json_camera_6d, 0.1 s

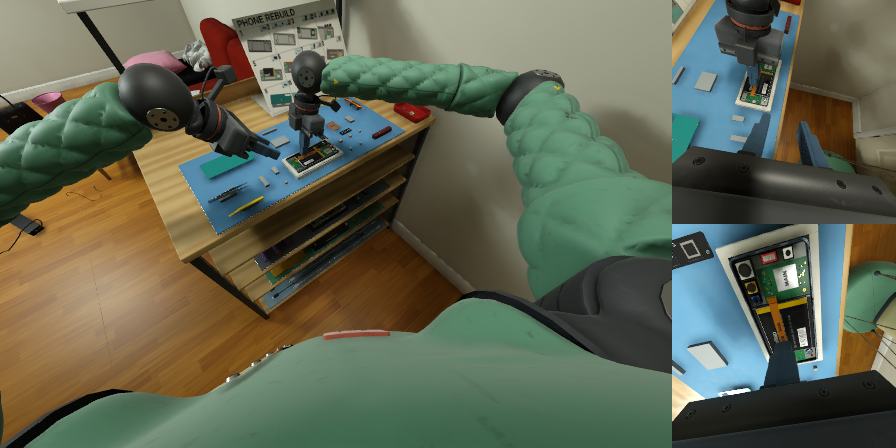R -100 -228 694, -18 65 74, 62 66 -43, 0. L -153 -172 509, 52 6 85, 62 66 -43, 38. Base. Camera 505, 0 -55 -83
{"right": {"position": [-0.100, -0.228, 0.694], "rotation": [0.765, -0.381, 0.519, 0.618, 0.659, -0.428], "gripper": 0.000}, "left": {"position": [-0.153, -0.172, 0.509], "rotation": [0.583, -0.753, -0.305, 0.620, 0.655, -0.431], "gripper": 0.038}, "base": [0.000, 0.000, 0.000]}

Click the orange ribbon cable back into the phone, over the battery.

{"right": {"position": [-0.093, -0.234, 0.696], "rotation": [0.784, -0.485, 0.388, 0.619, 0.659, -0.428], "gripper": 0.000}, "left": {"position": [-0.153, -0.172, 0.509], "rotation": [0.583, -0.753, -0.305, 0.620, 0.655, -0.432], "gripper": 0.038}, "base": [0.000, 0.000, 0.000]}
